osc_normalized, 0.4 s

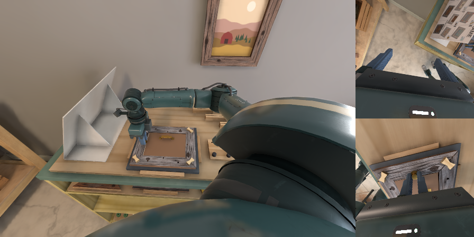R 455 -217 62, 0 0 -100, 67 -75 0, 14. L 596 253 415, 29 -19 -94, -56 -83 -1, 110. Base. Head -45 42. Camera 88 -59 522, 52 -53 -67, -71 -71 0

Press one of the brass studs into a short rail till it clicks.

[-0.017, -0.008, -0.122, -0.009, 0.002, 0.001, 1.00, 0.000, 0.000, 0.000, 0.000, 0.000, 0.000, -1.00, 0.000, 0.000, 0.000, 0.000, 0.000]
